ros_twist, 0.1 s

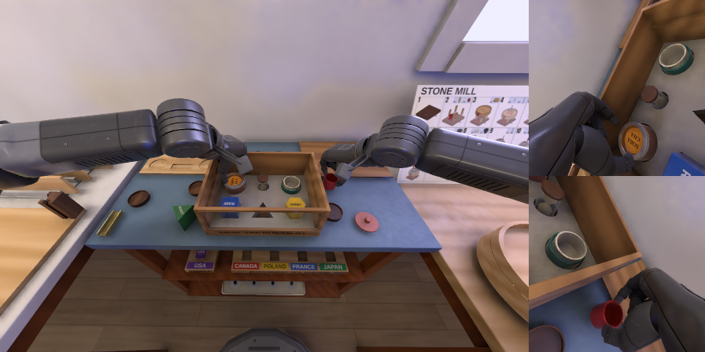R 562 -200 54, 9 -14 -99, 87 49 0, 21, tips 16 22 124, 15 72 125, 6 44 66, -10 41 59, -21 39 53. L 547 85 91, 11 15 -98, -86 52 -2, 30, tips 15 -16 124, 15 -78 125, 7 -44 74, -10 -40 64, -21 -39 57. Base. Head 0 32. Camera 204 -1 430, 69 0 -72, 0 -100 0

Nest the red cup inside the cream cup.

right_twist: {linear: {x: -0.005, y: 0.023, z: 0.222}, angular: {x: 0.00, y: 0.00, z: 0.00}}
right_gripper: {position: 0.006}
right_thumb: {thumb_x: 0.000, thumb_y: 0.000, thumb_z: 0.000}
right_index: {index_x: 0.000, index_y: 0.000, index_z: 0.000}
right_middle: {middle_x: 0.000, middle_y: 0.000, middle_z: -0.010}
right_ring: {ring_x: 0.001, ring_y: 0.006, ring_z: -0.012}
right_little: {little_x: 0.000, little_y: 0.000, little_z: 0.000}
left_twist: {linear: {x: 0.001, y: -0.001, z: 0.164}, angular: {x: 0.00, y: 0.00, z: -0.09}}
left_gripper: {position: 0.032}
left_thumb: {thumb_x: -0.001, thumb_y: 0.036, thumb_z: 0.000}
left_index: {index_x: 0.000, index_y: -0.029, index_z: 0.000}
left_middle: {middle_x: 0.000, middle_y: 0.000, middle_z: 0.000}
left_ring: {ring_x: 0.000, ring_y: 0.000, ring_z: 0.014}
left_little: {little_x: 0.000, little_y: 0.001, little_z: 0.012}
cmd_vel: {linear: {x: 0.000, y: 0.000}, angular: {z: 0.00}}
head: {pan: 0.00, tilt: 0.00}
